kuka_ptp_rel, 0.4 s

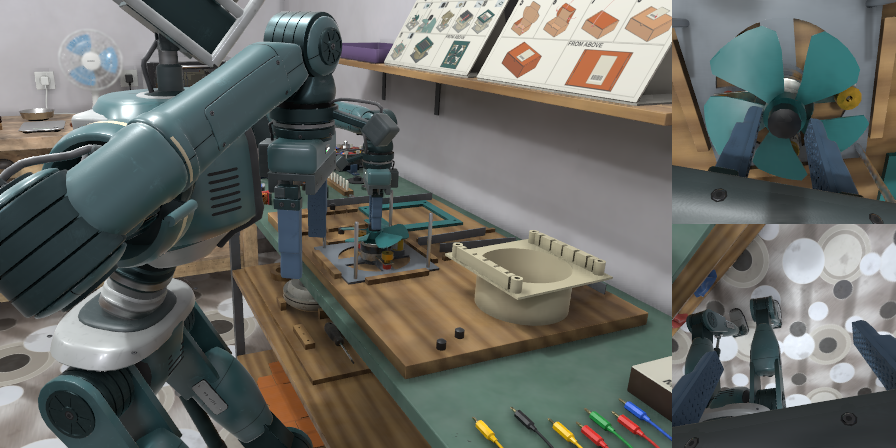R joints 113 68 -75 126 -60 113 -114, 300 -268 1099, 0 0 -100, 0 -100 0, 110. L joints 36 94 -38 131 -88 87 -129, 303 368 916, -1 0 -100, -23 97 0, 38. Torso joints 350. Base. Camera 441 -858 1333, -17 93 -33, 98 18 1

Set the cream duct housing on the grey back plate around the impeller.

L: PTP_REL {A1 6.13, A2 -17.15, A3 4.37, A4 -3.95, A5 -3.05, A6 16.40, A7 23.29}
